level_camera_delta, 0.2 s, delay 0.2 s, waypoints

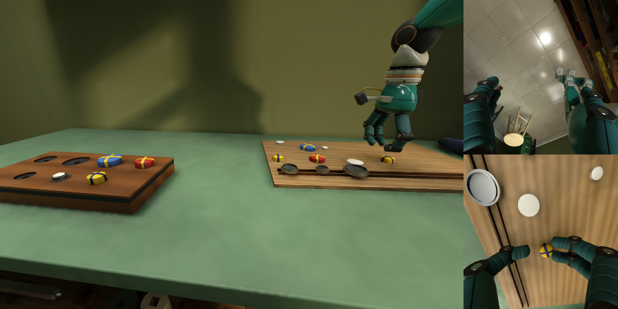R 365 152 437, 0 100 0, 14 0 99, 29, tips 0 -24 129, 12 23 131, -12 23 130. L -436 -113 -234, 0 100 -1, 69 1 73, 126, tips 0 75 145, 12 -74 147, -12 -74 147. Base. Head -40 21. Camera 199, 0 36 93, 100 0 0

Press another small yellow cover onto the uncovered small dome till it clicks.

R530505506500500501499t500500500i500500500m500500500 L500500501 B500500500
